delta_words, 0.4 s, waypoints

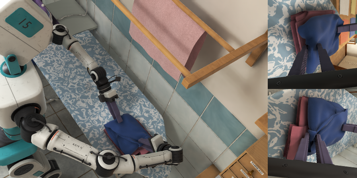R 229 1294 624, -41 74 54, -45 -68 59, 18. L 103 1296 747, 46 66 -59, 41 -75 -52, 29. Base. Camera 1361, 12 80 59, 99 -14 0

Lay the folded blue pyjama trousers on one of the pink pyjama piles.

R left 1 up 4 away 1 tipaway 0 open 18 L right 1 up 6 near 1 open 8 B500500500
